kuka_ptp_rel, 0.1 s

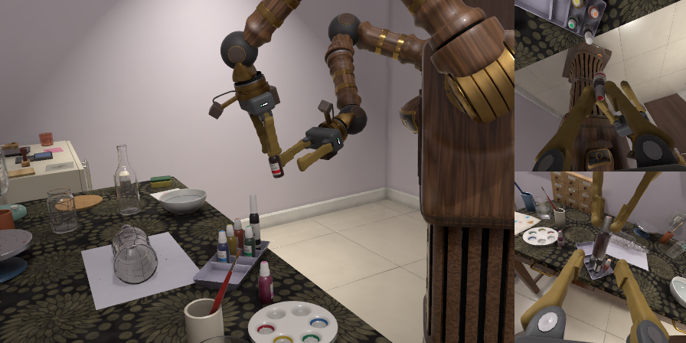R joints 116 10 45 129 161 -52 -44, 402 97 190, 51 80 -31, 84 -54 -1, 50. L joints 149 -6 0 101 -157 59 -151, 435 153 232, -17 -24 -95, 65 -76 8, 15. Torso joints 338. Camera 148 1036 418, 33 -91 -25, -94 -33 -6

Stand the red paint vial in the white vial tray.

R: PTP_REL {A1 5.92, A2 -1.43, A3 -1.67, A4 1.68, A5 2.15, A6 3.18, A7 3.81}
L: PTP_REL {A1 -0.41, A2 -0.03, A3 -2.35, A4 -0.68, A5 -0.29, A6 0.01, A7 -1.77}
L: GRIP(9.5)
